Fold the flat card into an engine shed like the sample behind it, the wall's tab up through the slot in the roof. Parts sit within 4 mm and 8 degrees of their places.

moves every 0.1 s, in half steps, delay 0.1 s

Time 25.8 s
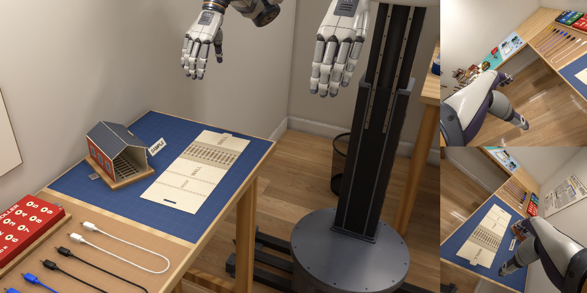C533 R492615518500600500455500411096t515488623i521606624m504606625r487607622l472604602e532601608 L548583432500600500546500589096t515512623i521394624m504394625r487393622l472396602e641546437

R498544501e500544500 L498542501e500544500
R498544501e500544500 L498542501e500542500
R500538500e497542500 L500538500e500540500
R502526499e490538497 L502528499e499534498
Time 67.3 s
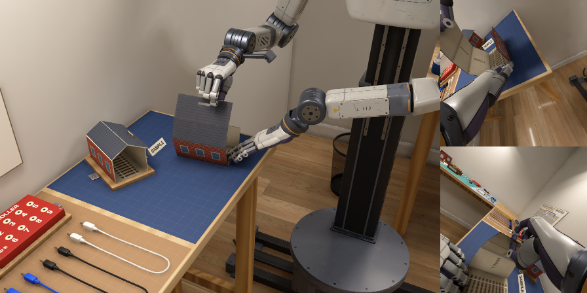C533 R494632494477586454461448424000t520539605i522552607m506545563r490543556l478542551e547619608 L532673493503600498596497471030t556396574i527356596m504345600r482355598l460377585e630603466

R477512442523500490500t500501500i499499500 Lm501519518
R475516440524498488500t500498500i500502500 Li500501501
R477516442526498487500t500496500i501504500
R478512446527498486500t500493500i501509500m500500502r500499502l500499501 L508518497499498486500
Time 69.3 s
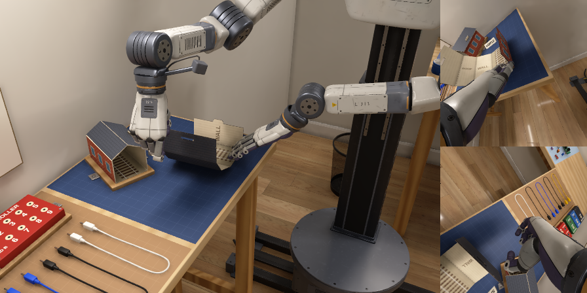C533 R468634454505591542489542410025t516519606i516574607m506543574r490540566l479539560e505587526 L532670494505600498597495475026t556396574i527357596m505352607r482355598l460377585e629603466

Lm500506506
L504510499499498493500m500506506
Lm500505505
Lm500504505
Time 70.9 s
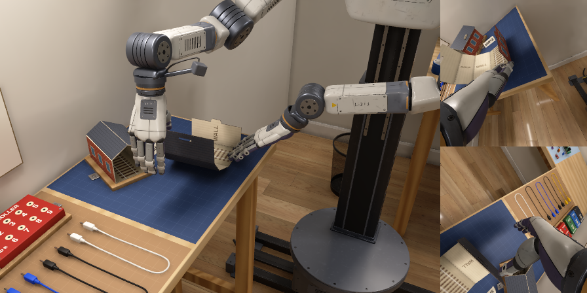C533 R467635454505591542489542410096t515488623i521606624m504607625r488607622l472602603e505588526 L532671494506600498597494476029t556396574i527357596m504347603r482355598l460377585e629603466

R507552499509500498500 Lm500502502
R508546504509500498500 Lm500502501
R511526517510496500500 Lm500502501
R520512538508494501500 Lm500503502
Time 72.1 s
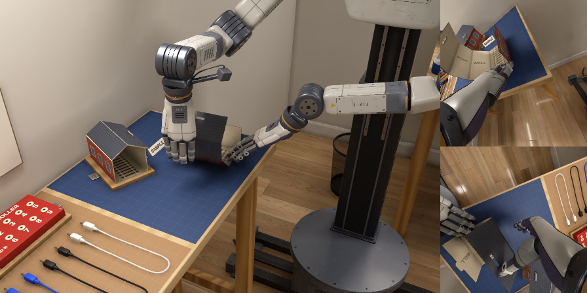C533 R481642483496571570503570429096t515488623i521606624m504607625r488607622l472602604e505599542 L532671494507600498597493476029t556396574i527357596m504346600r482355598l460377585e629603466

R520514553518492501500
R507508528510500500500 Lm500507508
R498504514502506499500 Lm500505506
R496504514497512500500 Lm500506507
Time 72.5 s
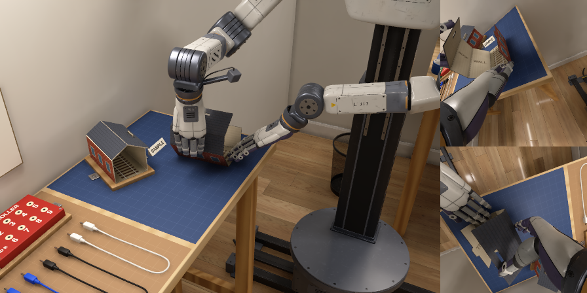C533 R484643490495565576504576435096t515487623i521606624m504607625r488607622l472602604e505601546 L532671494507600498597493476029t556396574i527357596m504347601r482355598l460377585e629603466

R495504519493516501500
R499504524490518500500 Lm500505506
R503504526489516499500
R507506522487514500500e495508548
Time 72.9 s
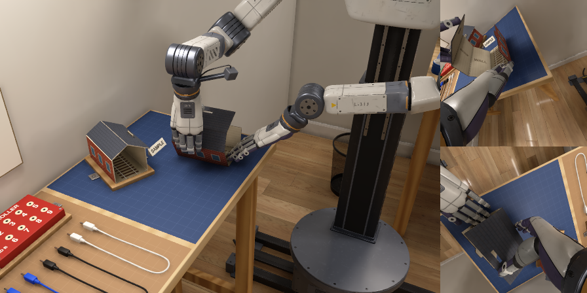C533 R484644495503570571496571430096t515487623i521606624m504607625r488607622l472602604e505603553 L532671494506600498597493476029t556396574i527357596m504346602r482355598l460377585e629603466

R509506521484512500500i501499501e489502557
R509506521480508501500e491502563
R510506525473506501500e500506577
R511508530464504503500
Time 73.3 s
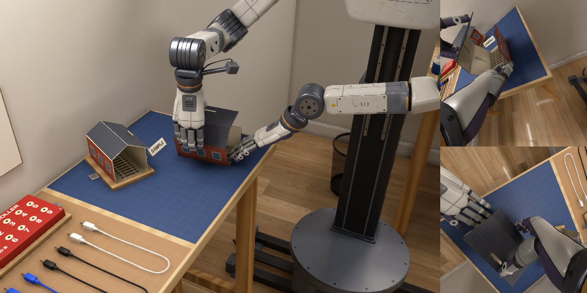C533 R486645499507579560491561421096t515487623i521606624m504607625r488607622l472602604e504604566 L532671494506600498597493476029t556396574i527357596m505346602r482355598l460377585e629603466

R512510531461502503500
R512512531461500503500 Lm499505506
R510510525467500503500
R508510519474500503500i500499500
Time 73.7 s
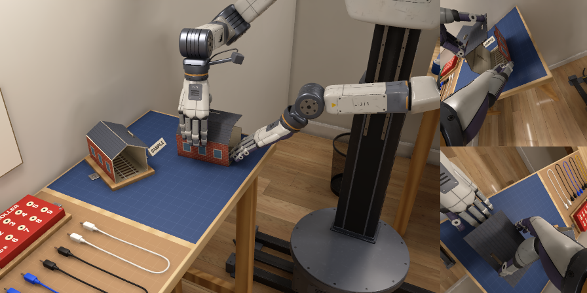C533 R489648504504593538489538408096t515487623i521606624m504607625r488607622l472602604e508606586 L532671494506600498597493476029t556396574i527357596m504346602r482355598l460377585e629603466

R504506512483500501500 Lm500506506
Lm500507507
Lm500506506
R499502498 Lm500505505
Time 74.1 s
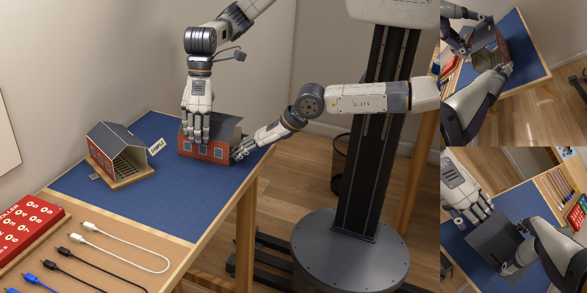C533 R489648505504595530488531405096t515487623i521605624m504607625r488607622l472602604e510606591 L532671494506600498597494476029t556396574i527357596m504347603r482355598l460377585e629603466

Ri500498500
R500502500500498500500i499497501
R497504500496496501500i499495502 Lm500505505
R497506500488494502500i499494502
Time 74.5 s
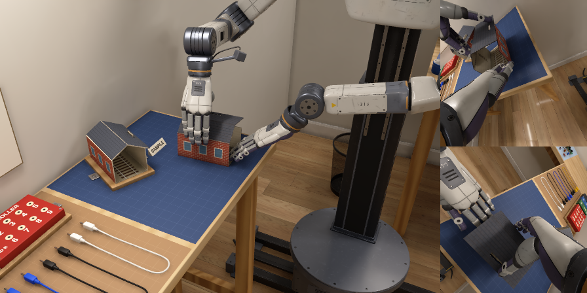C533 R489649505503595530490530405096t515487623i521604624m504607625r488607622l472602604e510606591 L532671494506600498597494476029t556396574i527357596m504347602r482355598l460377585e629603466

R497508500486494501500i500494502 Lm500505505
R497508500486494501500i500495501
Ri500496501
Rt500502501 Lm500505506
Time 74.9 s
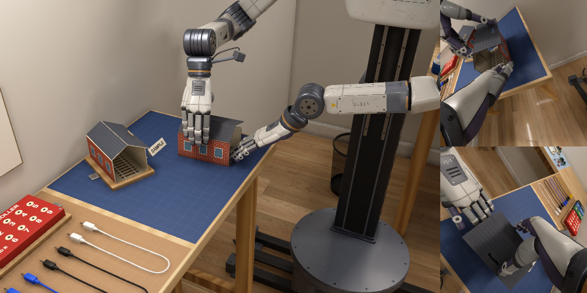C533 R489650504501598521493521403096t515487623i521598626m504607625r488607622l472602603e512606595 L532671494506600498597493476029t556396574i527357596m504347601r482355598l460377585e629603466

hold
Rt499502501
hold
hold
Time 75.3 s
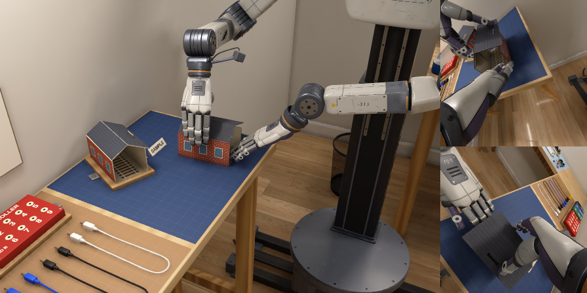C533 R489650504501598521493521403096t515488623i521598626m504607625r488607622l472602603e512606595 L532671494506600498597493476029t556396574i527357596m504346602r482355598l460377585e629603466

R499502498497498500500
R500502497493496501500
R502504499490496500500
R500504497487494500500i501499500
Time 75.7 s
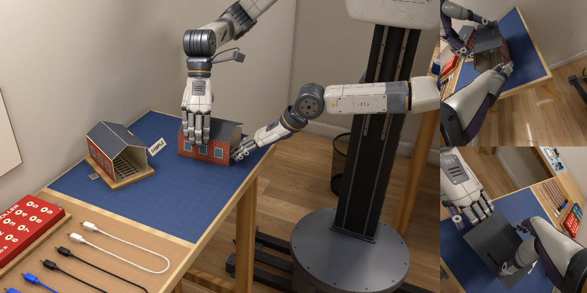C533 R489650504501598517495517402096t515488623i520597626m504607625r488607622l472602603e513606596 L532671494506600498597493476029t556396574i527357596m504346602r482355598l460377585e629603466

R499506493490494500500
R498506488493492501500
R503506490492488499500
R505504496492488499500i500502500
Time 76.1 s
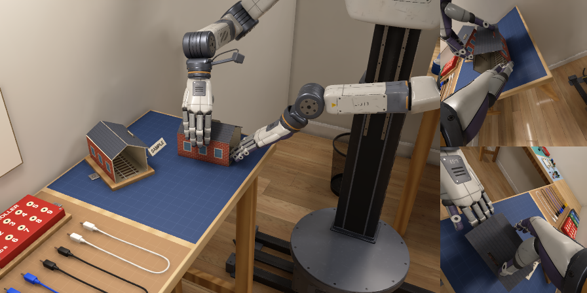C533 R489651502500599511501511401096t515487623i521597626m504607625r488607622l472603603e514607597 L532671494506600498597493476029t556396574i527357596m504346602r482355598l460377585e629603466

R502504499493492501500t500502501i500507499
Ri500508498 Lm500506506
hold
Rt500504501i500503499
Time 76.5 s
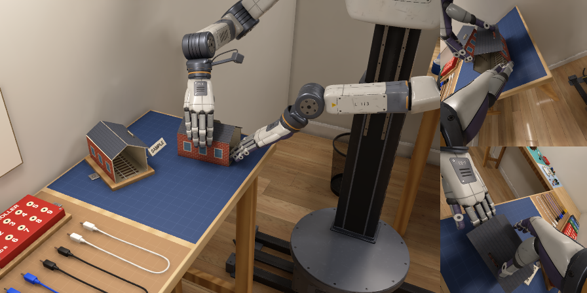C533 R490651502499600508504508400096t515485622i521605625m504607625r488607622l472603603e515607598 L532671494506600498597493476029t556396574i527357596m504347602r482355598l460377585e629603466

Rt500505502
R499498498 L505514496m501506506
R496492495t500506502 L508522494499502496500
R497484492499502498500 L508522494m501506506
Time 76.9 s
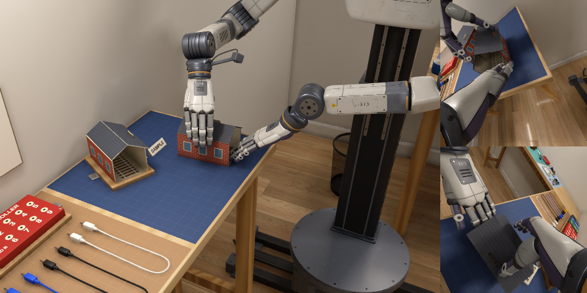C533 R490650502499600508504508400096t515487623i521606624m504607625r488607622l472603603e514607598 L532672493505600498597494475030t556396574i527357596m504345600r482355598l460377585e630603466

R497478490499506498500t500505501
R494476487497512500500t499502500 L505514496m501507508r500501501
R491474479494520499500t499498499 Lm500507508
R483474472493526501500t500496499 Lr500501500
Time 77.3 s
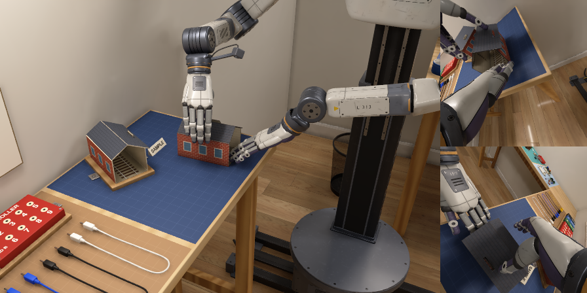C533 R489646499500600506496506400096t515491624i521606624m504607625r488607622l472603603e514607596 L533673493504600498597495475030t556396574i527357596m505344598r483355597l460377585e630604466

R475474469493530501500
R466476471493530501500 Lm500508509
R464478475493528501500
R470488485496520501500 Lm500508510r500501501
